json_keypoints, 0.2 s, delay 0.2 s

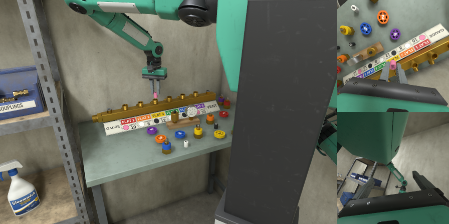R 158 25 331, -13 79 60, 90 -16 41, 110. L 318 572 185, 0 0 -100, -21 98 0, 18. Base. Camera -581 -16 609, 77 45 -45, 49 -87 -2
{"right": {"points": [173.2, -70.2, 259.4, 99.4, 35.4, 304.5, 216.1, 14.3, 357.6]}, "left": {"points": [317.5, 571.5, 304.6, 313.9, 590.5, 184.7, 321.8, 552.9, 184.6]}, "base": [0.0, 0.0, 0.000]}

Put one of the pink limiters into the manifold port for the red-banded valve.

{"right": {"points": [173.0, -70.0, 259.8, 99.2, 35.6, 304.8, 215.9, 14.5, 358.0]}, "left": {"points": [277.4, 660.8, 301.6, 272.9, 678.2, 181.7, 282.7, 645.1, 181.5]}, "base": [0.1, -0.1, 0.000]}
